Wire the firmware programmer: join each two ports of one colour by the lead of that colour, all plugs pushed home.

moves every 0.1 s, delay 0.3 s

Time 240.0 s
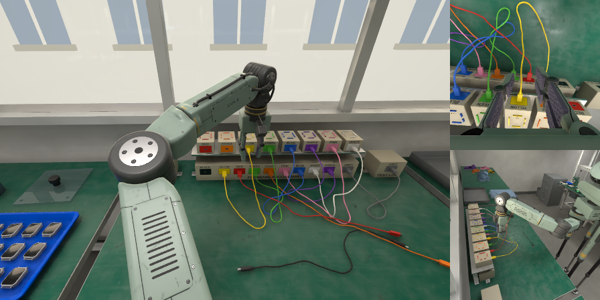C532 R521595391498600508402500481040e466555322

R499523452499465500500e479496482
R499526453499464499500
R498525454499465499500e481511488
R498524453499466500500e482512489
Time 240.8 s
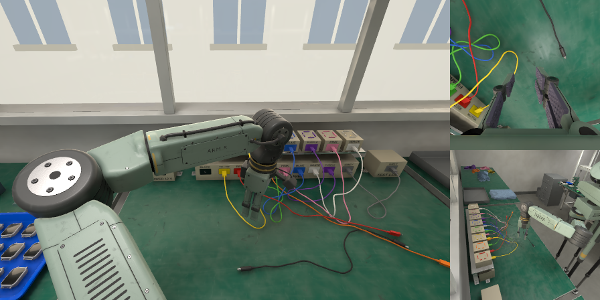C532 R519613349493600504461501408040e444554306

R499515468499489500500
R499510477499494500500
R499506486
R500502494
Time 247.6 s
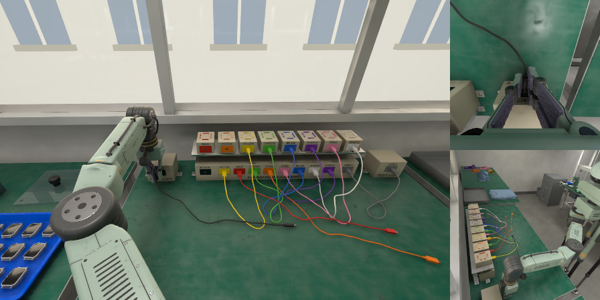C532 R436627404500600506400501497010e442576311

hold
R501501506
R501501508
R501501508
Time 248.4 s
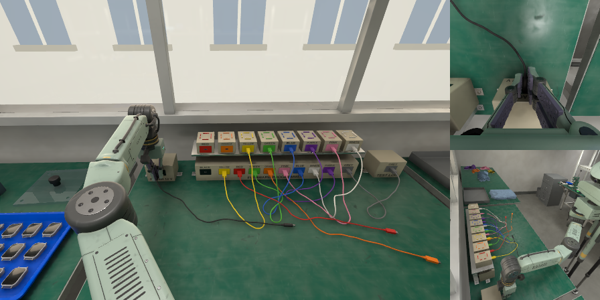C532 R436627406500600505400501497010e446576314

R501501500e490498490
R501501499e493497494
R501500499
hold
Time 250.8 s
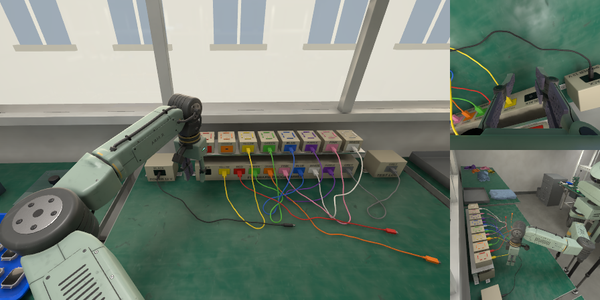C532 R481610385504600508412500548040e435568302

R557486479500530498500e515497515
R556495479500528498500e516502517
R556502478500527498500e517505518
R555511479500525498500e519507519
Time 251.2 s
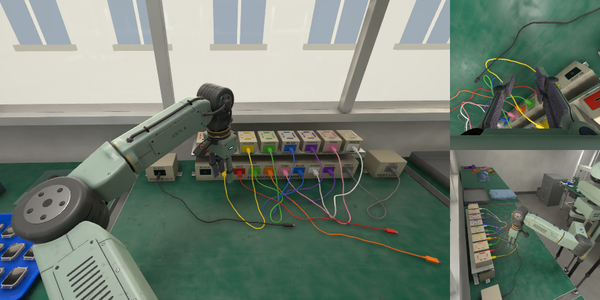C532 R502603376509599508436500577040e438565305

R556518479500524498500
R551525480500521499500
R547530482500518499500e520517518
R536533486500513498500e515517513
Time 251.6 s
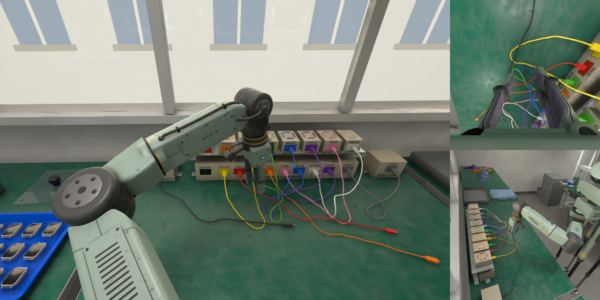C532 R527605367513599503472500596040e446567313

R524531490500508499500e509516508
R514524494500504499500e506512505
R508515497
R503507499
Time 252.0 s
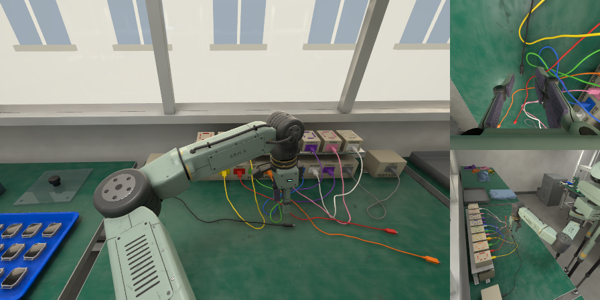C532 R544618360515599500496501600040e455574321

hold
hold
hold
hold
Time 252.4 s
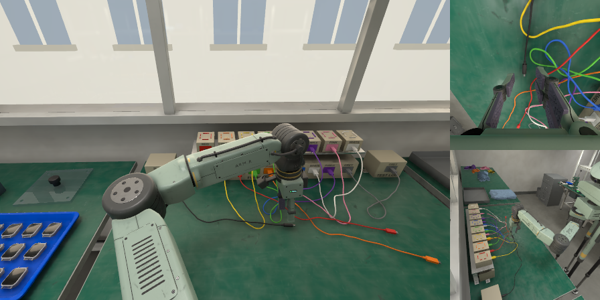C532 R548624358515599500498500600040e457578322

R503508500500501504476
R507517499500503509500
R510523499500503510500
R508525499501503509500
R505520499501502506500
R502515500
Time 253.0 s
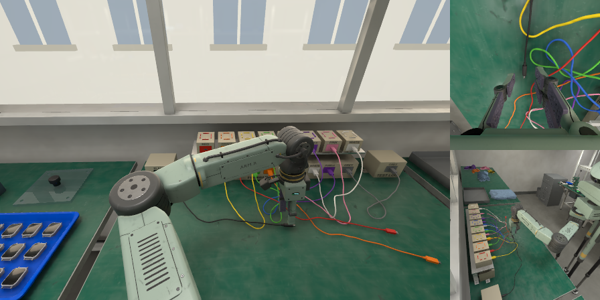C532 R549627358510600500500501600035e460577324

R501508500e500500500
R499504500
R496501500
R494500500
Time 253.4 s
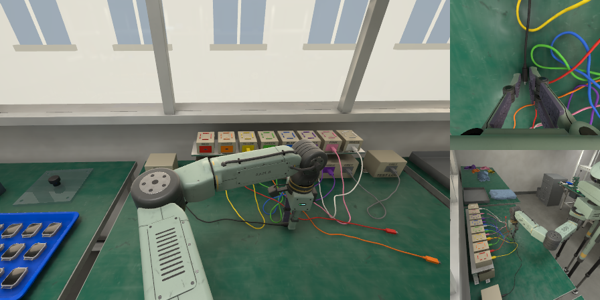C532 R551637358500600500503500600016e466579327

R493499500
R493500500
R494500500
R496500500
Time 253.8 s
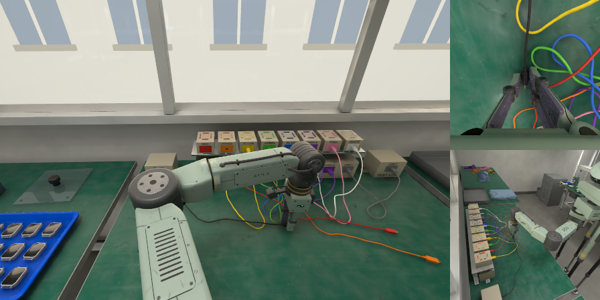C532 R550637358500600500503500600016e464578326

hold
hold
hold
R498500500500500496500
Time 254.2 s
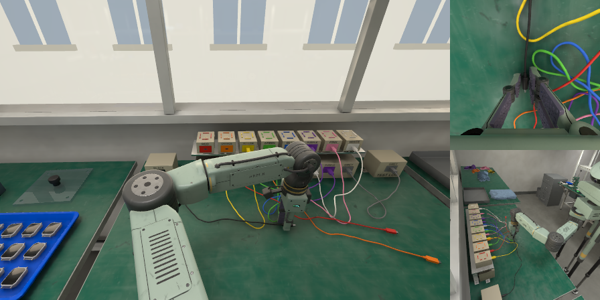C532 R548637358500600500503500600016e463579326

R497500500499499492500
R496500500499499490500
R497501500500500490500
R497501500500500494500
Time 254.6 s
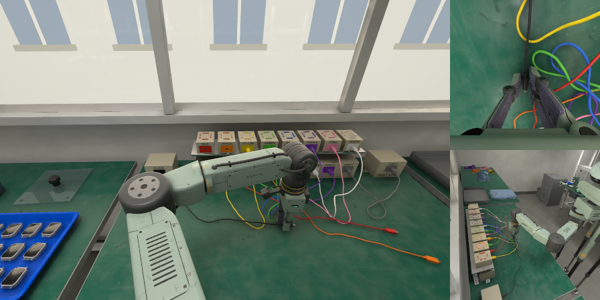C532 R547637358506600500502500600016e460581324

hold
hold
R499502500500499500484
hold
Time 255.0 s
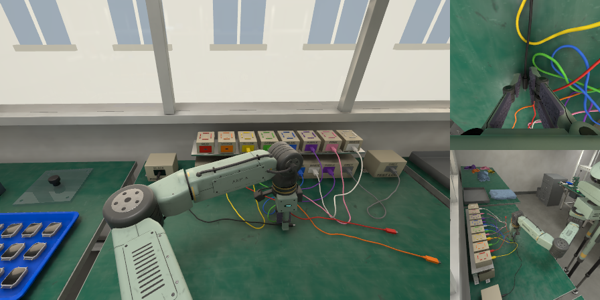C532 R546636358516599500502499600016e455584321

R499502500499500500500
hold
hold
hold
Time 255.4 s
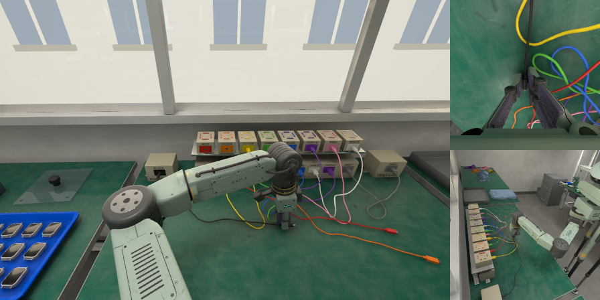C532 R546637358516599500502499600011e454585321

hold
hold
hold
hold
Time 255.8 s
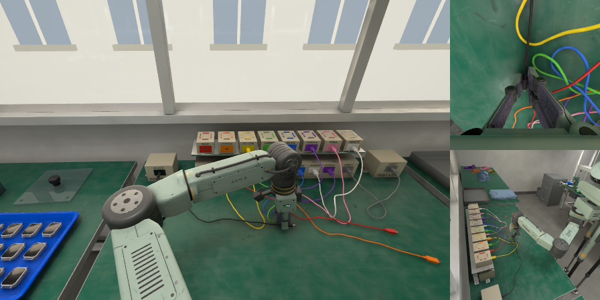C532 R546637358516599500502500600010e454585321

R500492500
R499481500500499500500
R492465503500494500500e498478498
R483455507500488500500e492472493
R473452512500480500500e487471488
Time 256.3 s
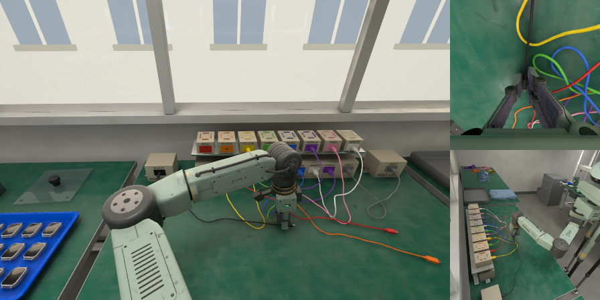C532 R546636358516599500502500600010e454584321

R465456515499474500500
R459460518500470500500
R456466518500467500500e482477480
R455473519500466500500
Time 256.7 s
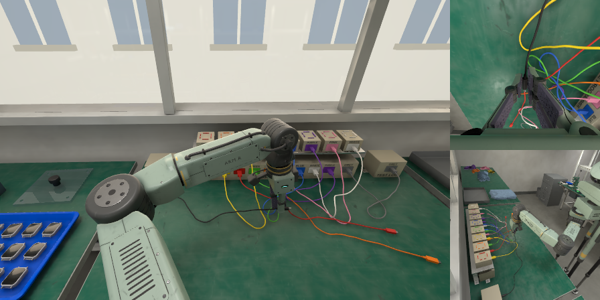C532 R539618361516599503484500599010e451574318

R452478520500464500500
R452490521500465500500e487488483
R450501522500464501500e488491484
R452514521500466501500e488500487
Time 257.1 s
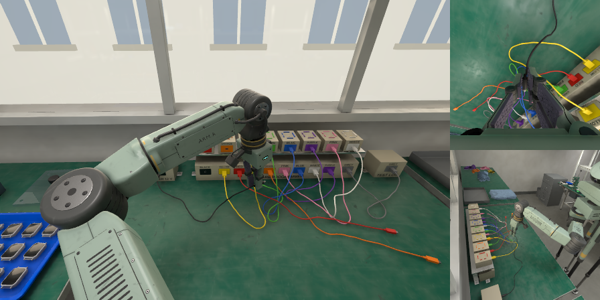C532 R518602370513599510434500575010e442564308

R454526520500468501500e489507490
R459535521500472500500e492512495
R465539524501476500500e495516499
R473536528501483501500e502516507
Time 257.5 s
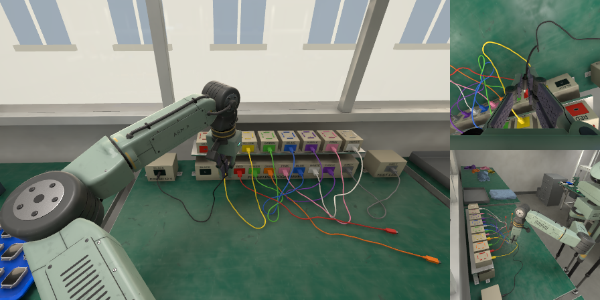C532 R499603378506599514407500537010e438562303

R482531530501490501500e508515513
R491524528e511511515
R497517524501499500500
R501510517
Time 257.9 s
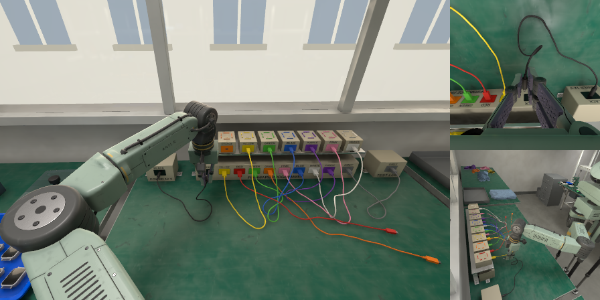C532 R482620391500599515400500500010e437570305

R501507512
hold
hold
hold
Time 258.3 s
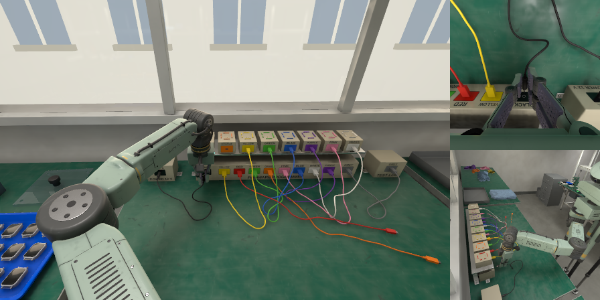C532 R481626399500599516400500497010e440573309

hold
hold
hold
R501500504499499500500
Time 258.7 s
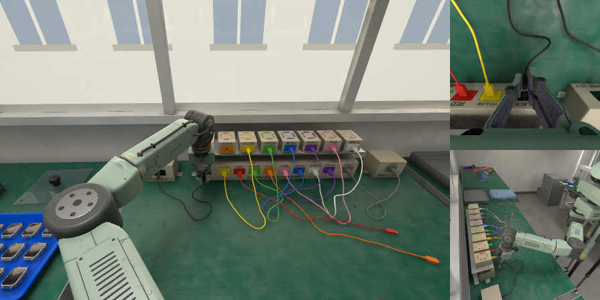C532 R481627401500599516400500498010e441573309

R501500507499498500500
R501501507
R500500506
R500500505
R500500505
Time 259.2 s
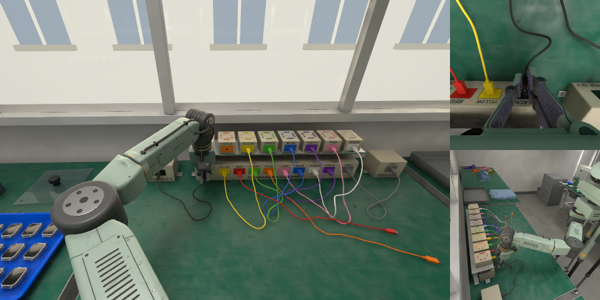C532 R481627402500599515400500496010e443573311

R500500506
R500501506
R500501505
hold
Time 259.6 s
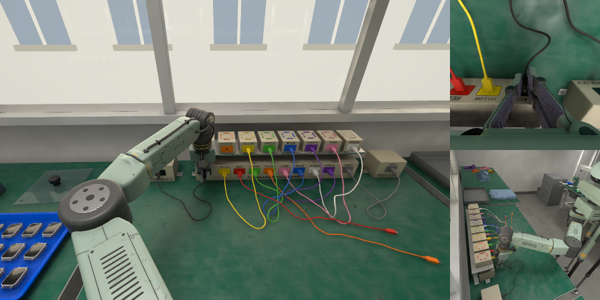C532 R481627405500599515400500496010e445574313

hold
R500501506
R500501509
R500501509
R500501508
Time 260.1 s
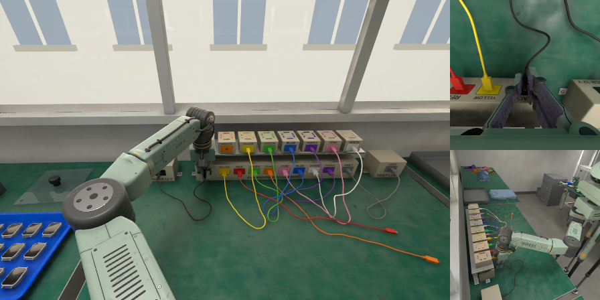C532 R481627405500599515400500496010e445574314

hold
hold
R501501503
R501501499
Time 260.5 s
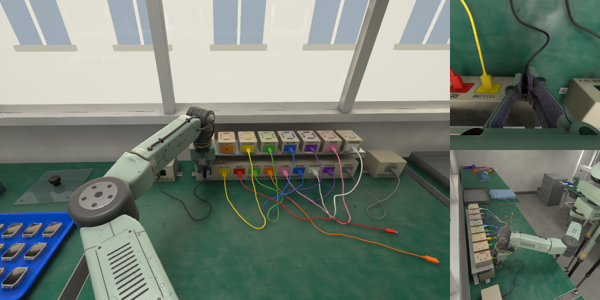C532 R481627407500599513400500496010e447574315

hold
R501500499500500500500
hold
hold
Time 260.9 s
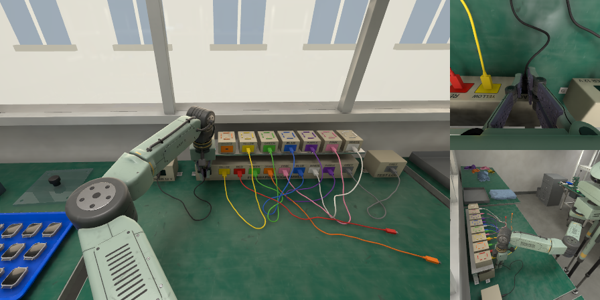C532 R481627406499599515400500496010e446574314

R500500499500501500510
hold
hold
R500500500
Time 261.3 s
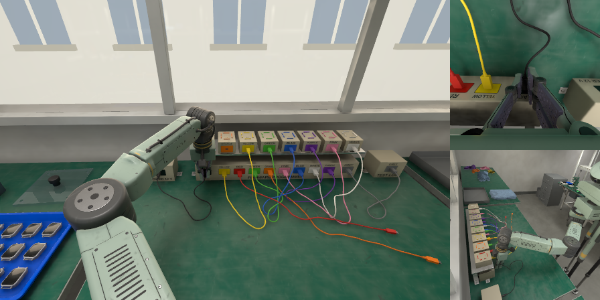C532 R481627406499599515400500495010e446574314

hold
hold
R501492497
R504483493500500500520e499488498
R516474488500502500500e500483497
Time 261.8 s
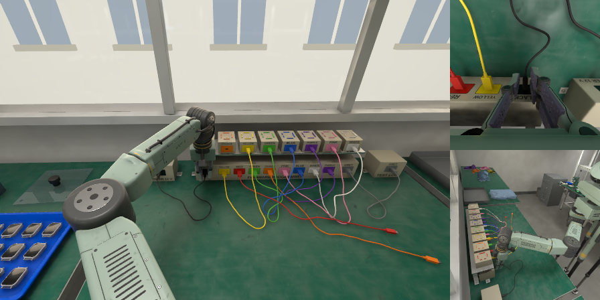C532 R481627406499599515400500496020e445574314

R530469484499504500500e503482498
R541468482499508500500e508482503
R547470482499512500500e512484506
R551471482499515500500e515486508
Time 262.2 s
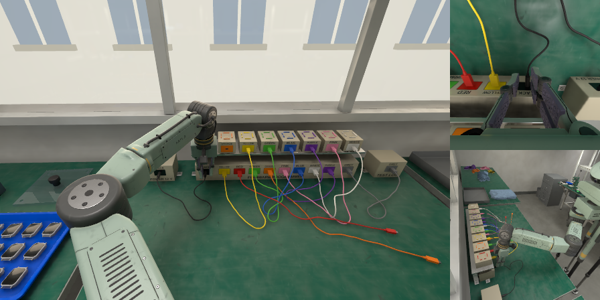C532 R486618402499599516400500498029e446568313

R551473483499517500500e518487510
R553476483499520500500e520489511
R554480482498522500500e523490512
R554486482498522500500e524494513
